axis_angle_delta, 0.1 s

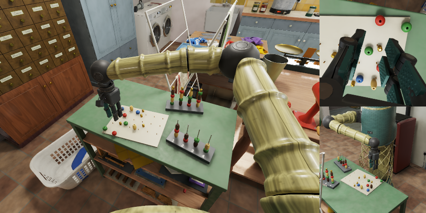R 662 221 147, -1 -1 -100, 54 84 -1, 33. Base. Head 0 43. Camera 134 0 681, 74 0 -68, 0 -100 0

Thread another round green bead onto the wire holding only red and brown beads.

position: 0.7 4.6 -3.0; rotation: 0.68 -0.73 0.05 0.6
base: 0.0 0.0 0.0
